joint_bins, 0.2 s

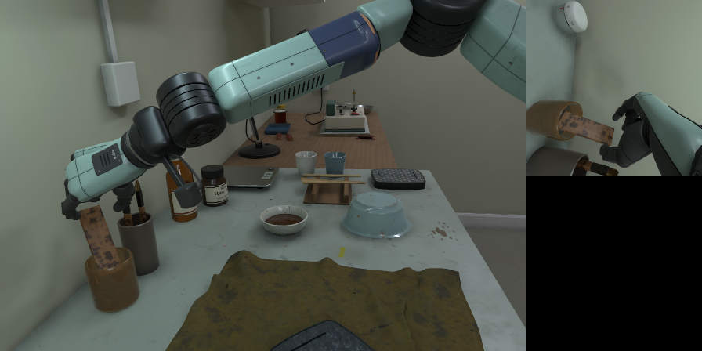R joints -25 59 51 67 -93 27 5, 554 607 157, 69 4 -72, 1 100 6, 30, tips 15 16 124, 15 77 125, 6 44 73, -10 40 64, -21 39 59. Camera -38 663 384, 80 -49 -33, -54 -84 -6

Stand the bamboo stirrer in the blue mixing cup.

128 128 128 128 128 128 128 78 128 128 128 128 128 128 128 128 128 128 128 128 128 127 128
